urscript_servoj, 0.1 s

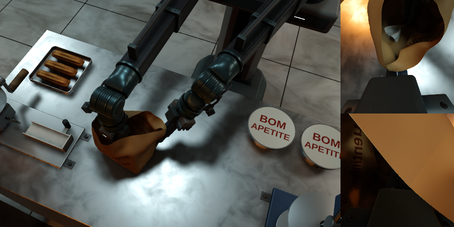R joints 5 185 195 0 -90 -83, 829 -236 933, 0 0 -100, 98 -20 0, 3. L joints -17 135 135 18 -62 -34, 779 -121 970, 36 -39 -84, -73 -69 0, 2. Torso joints 683. Camera 1128 27 1775, -47 -16 -87, -37 93 3
servoj([0.0843, 0.185, 0.195, 0.0009, -1.5695, -1.4505]) # right
rq_move(247) # right
servoj([-0.2980, 0.135, 0.135, 0.3082, -1.0873, -0.5933]) # left
rq_move(250) # left
set_torso([0.683])

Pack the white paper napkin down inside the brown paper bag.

servoj([0.0843, 0.185, 0.195, -0.0002, -1.5682, -1.4500]) # right
rq_move(245) # right
servoj([-0.2841, 0.132, 0.132, 0.3129, -1.0929, -0.6556]) # left
rq_move(244) # left
